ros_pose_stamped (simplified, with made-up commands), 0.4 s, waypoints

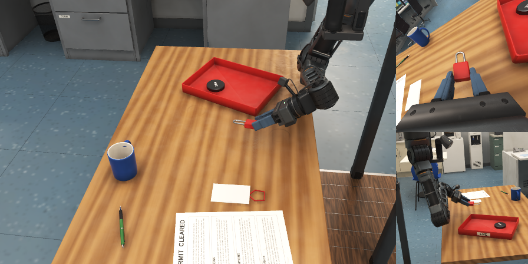R 596 206 78, 83 -3 -56, -19 -95 -25, 38. Camera 615 1210 872, 14 -76 -64, -99 -14 -4
pose: {position: {x: 0.5963, y: 0.2059, z: 0.0785}, orientation: {x: -0.871, y: 0.146, z: -0.465, w: 0.063}}
gripper: {position: 0.0377}

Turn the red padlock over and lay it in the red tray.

pose: {position: {x: 0.6415, y: 0.1544, z: 0.1253}, orientation: {x: -0.760, y: 0.446, z: -0.434, w: 0.187}}
gripper: {position: 0.0358}
